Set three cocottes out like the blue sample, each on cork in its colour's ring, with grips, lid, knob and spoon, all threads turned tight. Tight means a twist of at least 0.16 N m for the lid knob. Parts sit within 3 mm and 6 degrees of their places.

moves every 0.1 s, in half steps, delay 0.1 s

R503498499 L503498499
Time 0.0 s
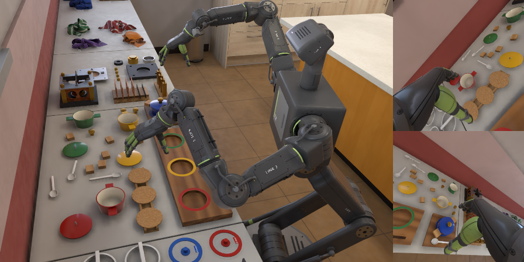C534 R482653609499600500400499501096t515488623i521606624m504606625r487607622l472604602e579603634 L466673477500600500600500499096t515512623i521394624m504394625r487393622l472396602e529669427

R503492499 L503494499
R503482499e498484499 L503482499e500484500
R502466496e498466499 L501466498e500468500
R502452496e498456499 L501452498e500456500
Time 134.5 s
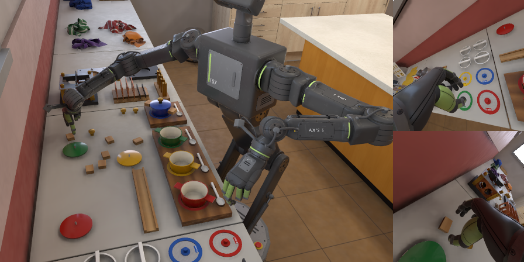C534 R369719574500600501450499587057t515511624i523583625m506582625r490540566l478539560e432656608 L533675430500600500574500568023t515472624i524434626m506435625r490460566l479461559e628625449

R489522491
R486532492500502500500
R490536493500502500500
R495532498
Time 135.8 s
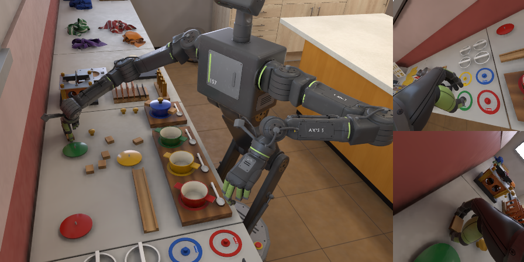C534 R366729572500600500452500588037t515520624i524572626m506572625r490540566l478539560e432659600 L533675430500600500574500568023t515472624i524434626m506435625r490460566l479461559e628625449

Ri500499499m500499499
Rt501509498i500497499m500497498r500500498l500500498
Rt501515497i499495499m500495498r500500497l501500497
Rt501515496i499493498m500494498r500500497
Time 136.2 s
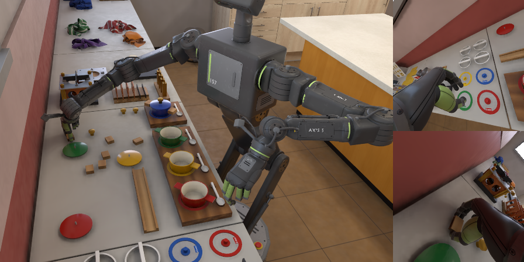C534 R366729572500600500452500588035t516521624i524571625m506571625r490540564l479539558e432659600 L533675430500600500574500568023t515472624i524434626m506435625r490460566l479461559e628625449

Rt501516496i499491498m500492498r500500497l501501497
Rt501515497m500491498r500500497
R502488501r500500497l500500498
R503470499r500500497l500500498
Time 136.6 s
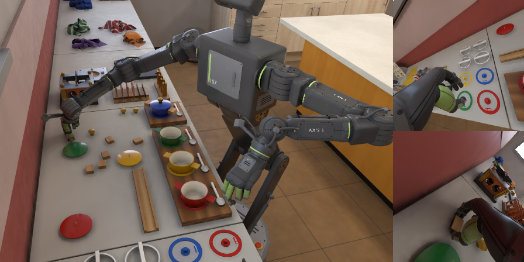C534 R366728572500600500452500588034t515521624i524570625m507570625r490540561l479540555e432659601 L533675430500600500574500568023t515472624i524434626m506435625r490460566l479461559e628625449

R519458487500490500500
R550458465500474500500t501516497m499493498r500501497l500501498
R577468449500460500500
R590480439498454499500
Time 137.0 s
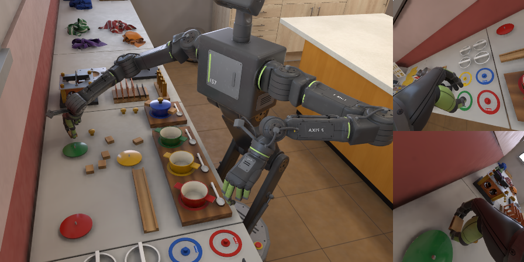C534 R373721567499600500441500581034t515521624i524570625m506570625r490540558l478541553e432657606 L533675430500600500574500568023t515472624i524434626m506435625r490460566l479461559e628625449

R595488435498452499500r500501499l500501499e505496524
R595494433501450498500e503498512
R593496434501450498500e503504503
R595496433499450497500r499501499l500500499e503510497
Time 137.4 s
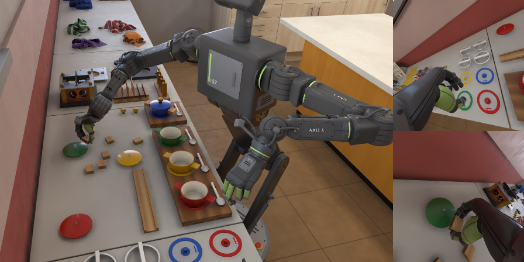C534 R393718553500600500416500554034t515521624i524570625m506570625r490541557l478542552e434657612 L533675430500600500574500568023t515472624i524434626m506435625r490460566l479461559e628625449

R597496434498450499500e502512490
R595496435498452499500e502514481
R593494434500452500500e501516474
R595494433501450498500e501518468
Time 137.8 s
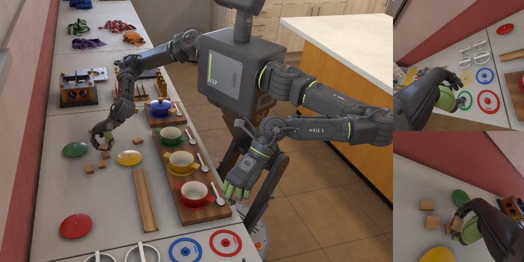C534 R416718536500600500401500515034t515521624i524570625m506570625r490542556l478542551e434660608 L533675430500600500574500568023t515472624i524434626m506435625r490460566l479461559e628625448

R595496435499450497500e503518464
R595496435498450499500e503520460
R595494435498452499500e503520453
R592494436498452499500e504518447
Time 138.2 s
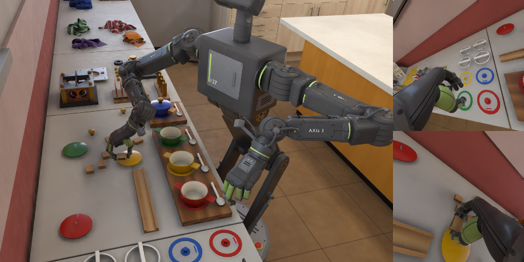C534 R435717523500600500402500482034t515521624i524570625m506570625r490542556l478542551e435663602 L533676429500600500574500568023t515472624i524434626m506435625r490460566l479461559e628625448

R592494436500450500500e505516443
R595496435500450500500e509518440
R592496436498452499500e510514437
R594496437499450497500e513512436
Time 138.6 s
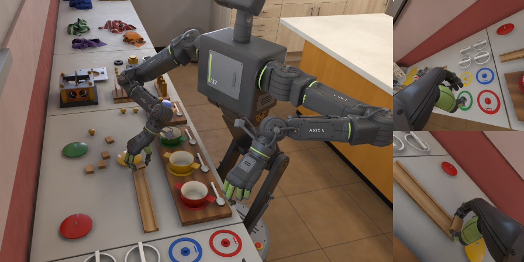C534 R458716506500600500418500443034t515521624i524570625m506570625r490542556l478542551e437668586 L533675429500600500574500568023t515472624i524434626m506435625r490460566l479461559e628625448

R591494438499452497500e516510435
R588494439498454499500e517506431
R578496447500458500500e516502439
R560496459500468500500e514500454
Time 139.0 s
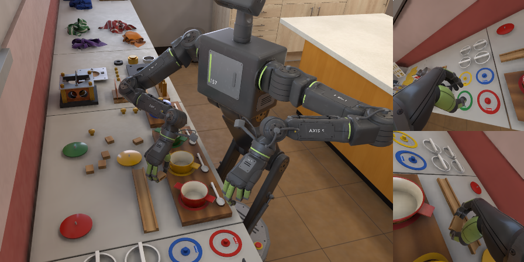C534 R477716493500600501442500418034t515521624i524570625m506570625r490542556l478542551e440670571 L533676429500600500574500568023t515472624i524434626m506435625r490460566l479461559e628625448

R539496476498480499500e510500472
R517498492498492499500
hold
hold
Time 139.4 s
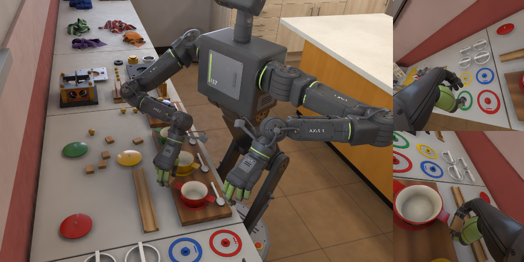C534 R482716489500600500450500413034t515521624i524570625m506570625r490542556l478542551e442670567 L533676429500600500574500568023t515472624i524434626m506435625r490460566l479461559e628625448

hold
hold
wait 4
R498498504
hold
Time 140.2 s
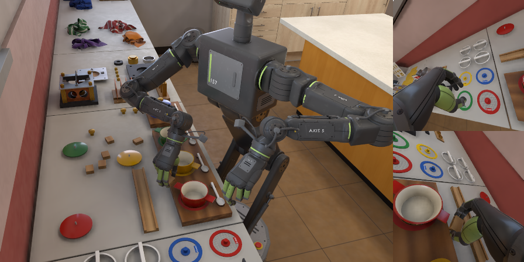C534 R482716489500600500450500413034t515521624i524570625m506570625r490542556l478542551e442670568 L533675429500600500574500568023t515472624i524434626m506435625r490460566l479461559e628625448

R500498504
hold
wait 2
R503500499500496500500
R507502494500492500500
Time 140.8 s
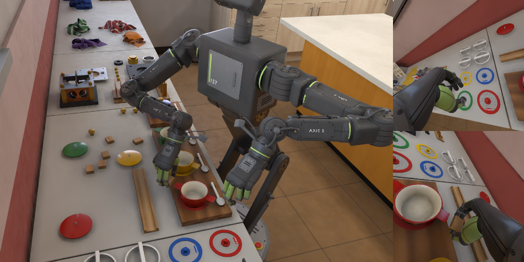C534 R482716489500600500451500413034t515521624i524570625m506570625r490542556l478542551e442670568 L533675429500600500574500568023t515472624i524434626m506435625r490460566l479461559e628625448

R508502492500492500500
R507502494500494500500
R505500498
R504498500
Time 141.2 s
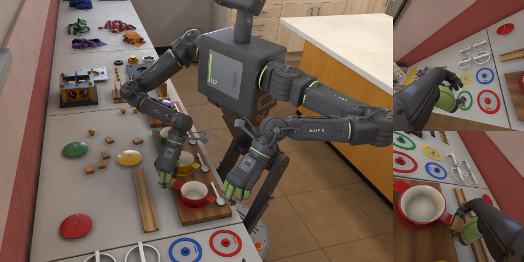C534 R483717487500600501455501411034t515521624i524570625m506570625r490542556l478542551e442670566 L533676429500600500574500568023t515472624i524434626m506435625r490460566l479461559e628625448

R507498499t500516497m500492498r500501500
R508498497
R508498497
R508498497
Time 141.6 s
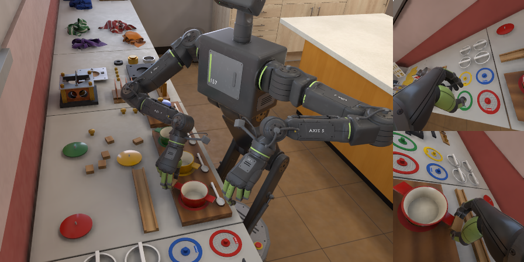C534 R485717486500600500455500411034t515521624i524570625m506570625r490543556l478542551e443670565 L533675429500600500574500568023t515472624i524434626m506435625r490460566l479461559e628625448

R506498501
hold
hold
hold
R506498501
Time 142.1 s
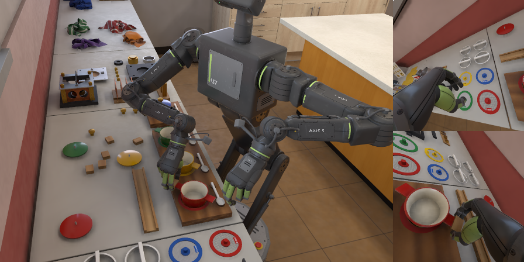C534 R486717486500600500455500411034t515521624i524570625m506570625r490543556l478542551e444670564 L533675429500600500574500568023t515472624i524434626m506435625r490460566l479461559e628625448

R512498497
R516498494500502500500
R518498495
R516498498500502500500
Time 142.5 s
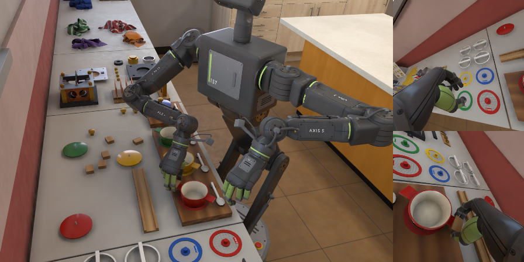C534 R488716485500600500454500411034t515521624i524570625m506570625r490543556l478542551e445671562 L533675429500600500574500568023t515472624i524434626m506435625r490460566l479461559e628625448

R513500501500504500500t502517496m500492497
hold
hold
R501498503
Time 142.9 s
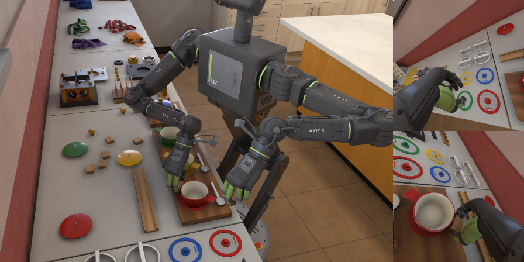C534 R490717484500600501452501412034t515522624i524571625m506570625r490543556l478542551e447672560 L533675429500600500574500568023t515472624i524434626m506435625r490460566l479461559e628625448

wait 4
Rt501508499i500496500m500496499
Rt501500500i500499500m500499500
Rt500498500i500502500m500502500
Rt500496500i500504500m500504500
Rt500491500i500511500m500511500r500499502l500499501
Rt500491500m500511500r500498504l501497503
Rt500494500m500507500r500499503l501498505
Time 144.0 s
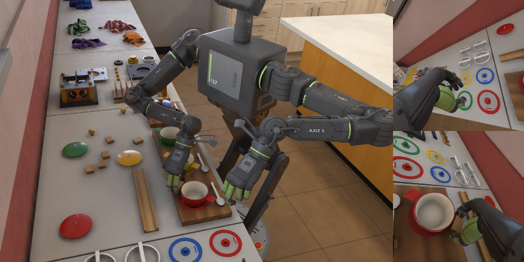C534 R491717484500600501453501412045t515516625i524576626m506576625r490542557l478541551e447672560 L533675429500600500574500568023t515472624i524434626m506435625r490460566l479461559e628625448

Rt500498500m500502500r500499506
hold
Rr500499505l500501503
R499488502r500500502
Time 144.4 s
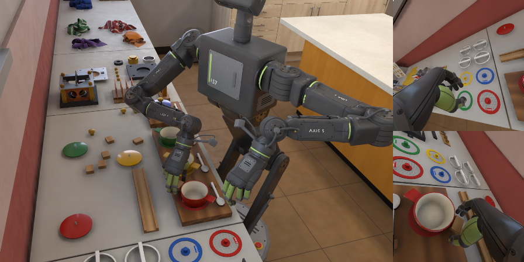C534 R491717484500600501453501412057t515510625i524583626m506583625r490541563l478539556e447672560 L533675429500600500574500568023t515472624i524434626m506435625r490460566l479461559e628625448

R498470504r500500502l500500502
R486458516500494500500e475476507
R463456538500486500500l501500501e454464539
R441462559500480500500l501500501e442458577
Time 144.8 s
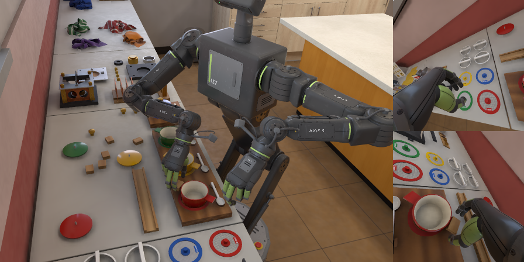C534 R488710486500600501455500410057t515510625i524583625m506583625r490540566l478540558e442668564 L533676429500600500574500568023t515472624i524434626m506435625r490460566l479461559e628625448

R428476573498474499500e439452609
R423490580498472499500
R422496582501472498500
R423498580501472498500
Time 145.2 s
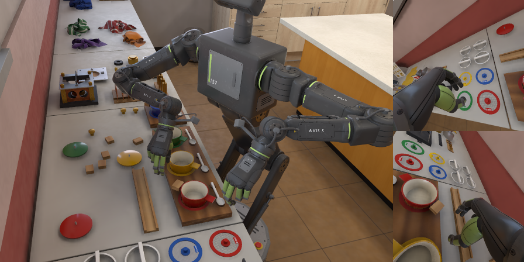C534 R472706502500600500474500404057t515510625i524583625m506583625r490540566l479540559e430657590 L533675430500600500574500568023t515472624i524434626m506435625r490460566l479461559e628625448

R421498579500470500500
R421500579500470500500
R421500579501472498500
R419498580501472498500
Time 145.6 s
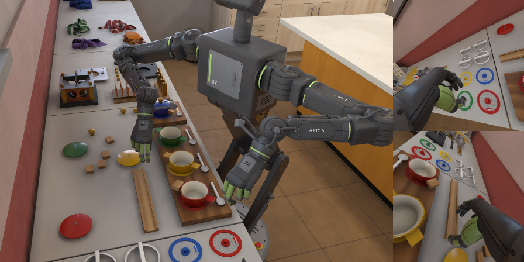C534 R457706517500600500493500400057t515510625i524583625m506583625r490540566l479540559e429647611 L533675430500600500574500568023t515472624i524434626m506435625r490460566l479461559e628625449

R419498578500472500500
R421500579498472499500
R423500580498470499500
R421498579500470500500
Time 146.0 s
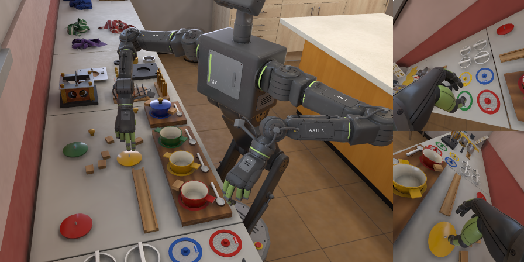C534 R440706534500600500514500401057t515510625i524583625m506583625r490540566l479540559e435635629 L533675430500600500574500568023t515472624i524434626m506435625r490460566l479461559e628625448

R424498578500470500500
R425500576500470500500
R425504576498470499500
R428516573498470499500
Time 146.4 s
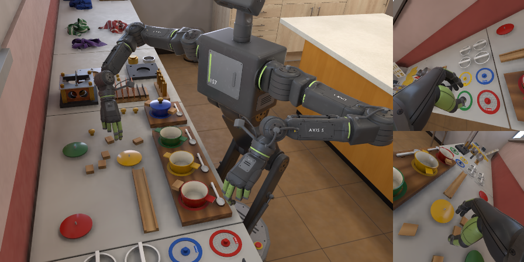C534 R420706553500600500537500407057t515510625i524583625m506583625r490540566l479540559e439632637 L533675430500600500574500568023t515472624i524434626m506435625r490460566l479461559e628625448

R436534566500474500500e487506481
R453548547502480501500e486512476
R473550525e486516476
R493540510500496500500e495518487
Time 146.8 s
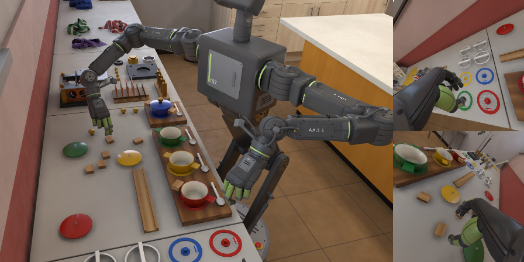C534 R408713565501600500551499414057t515510625i524583625m506583625r490540566l479540559e437634634 L533675430500600500574500568023t515472624i524434626m506435625r490460566l479461559e628625448

R499514502499498502500e498508495
R503502503
hold
hold
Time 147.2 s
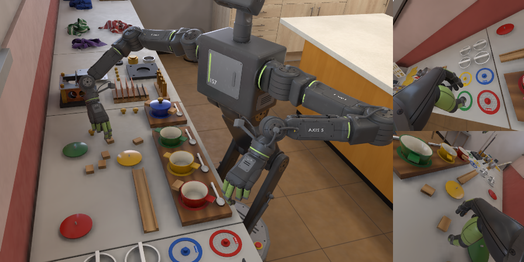C534 R407719566500600499553499415057t515510625i524583625m506583625r490540566l479540559e436636632 L533675430500600500574500568023t515472624i524434626m506435625r490460566l479461559e628624448

hold
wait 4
R503496499
hold
hold
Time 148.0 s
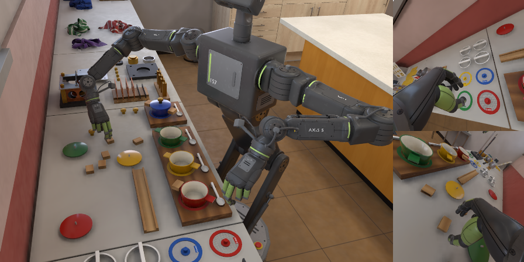C534 R407718566500600500553500415057t515510625i524583625m506583625r490540566l479540559e436636632 L533675430500600500574500568023t515472624i524434626m506435625r490460566l479461559e628624448

hold
R511510505500502500500
R517524510
R520534513500502500500
R517536512
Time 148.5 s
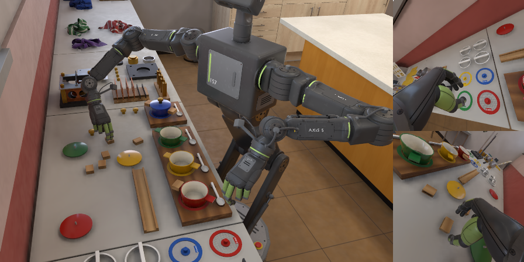C534 R409722567500600500552500415057t515510625i524583625m506583625r490540566l479540559e437636633 L533675430500600500574500568023t515472624i524434626m506435625r490460566l479461559e628624448

R510532507500502500500
R504524502
R502512501
hold
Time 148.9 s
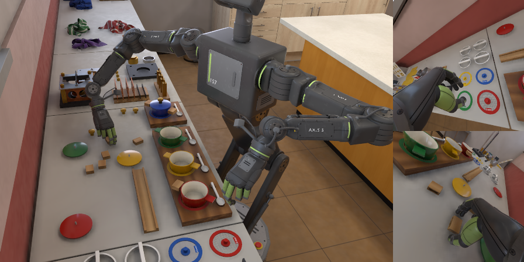C534 R411729568501600500551500414057t515510625i524583625m506583625r490540566l479540559e437638632 L533675430500600500574500568023t515472624i524434626m506435625r490460566l479461559e628624448

R502498501
hold
Rt500506500i500494500m500494500
Rt500512500i500488500m500488500
Rt500511500i500488500m500488500
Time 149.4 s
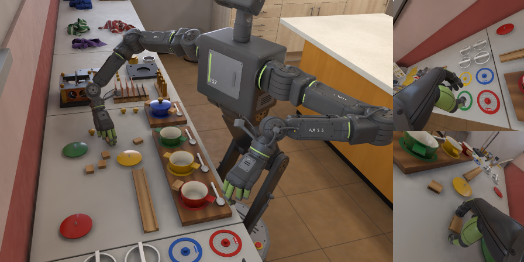C534 R411729568500600500551500414046t515515625i524577626m506577625r490540566l479540559e437638632 L533675430500600500574500568023t515472624i524434626m506435625r490460566l479461559e628624448

Rt500511500i500494500
Rt500500499i500495500m500495500
Rt500503499i500497499m500498499
Rt501509498i499495499m500496498r500500497l500500498
Rt501517497i499494499m500495498
